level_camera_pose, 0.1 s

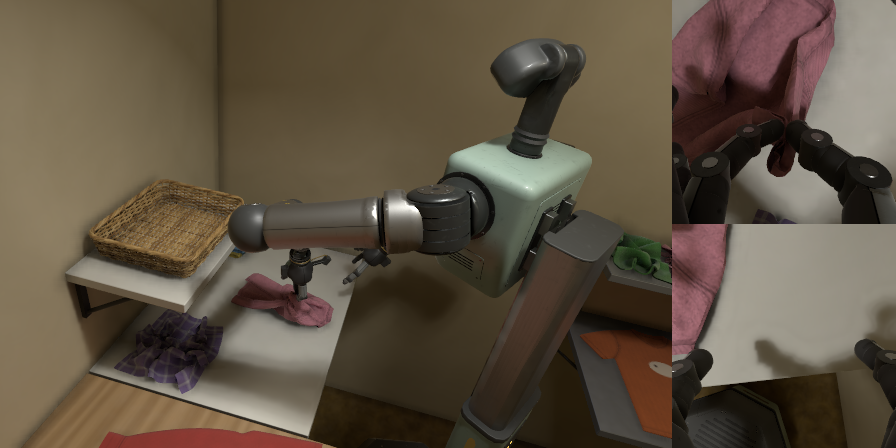R 177 942 1211, -57 81 14, 27 2 96, 103, tips 0 -62 146, 23 102 130, 0 59 147, -23 103 129. L 5 912 1027, 5 99 14, 37 11 -92, 0, tips 0 10 146, 23 -79 145, 0 -7 148, -23 -83 143. Base. Camera 1833, 7 53 84, 99 -13 0
R544735553443581514527502596103t500500500i500500500m500500500r500500500 L501728507505599514537511408000t500500500i500500500m500500500r500500500 B500500500

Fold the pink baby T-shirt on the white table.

R542735551446583514529503596088t500506499m500489499 L500729504505598518527516405000t500469481m500545466r500495496
